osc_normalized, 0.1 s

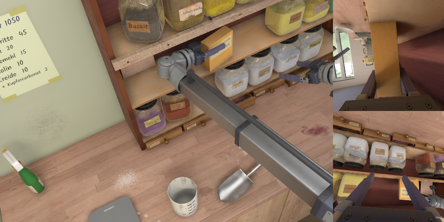R 695 -190 295, 87 0 -50, 0 100 0, 80. L 927 -44 368, 5 -98 -19, 100 5 0, 42. Camera 201 598 1184, 56 -30 -77, -59 -79 -13

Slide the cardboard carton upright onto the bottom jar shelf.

[0.000, 0.000, 0.000, 0.000, 0.000, 0.000, -1.00, -0.020, 0.006, 0.027, -0.022, 0.005, 0.073, 0.02]
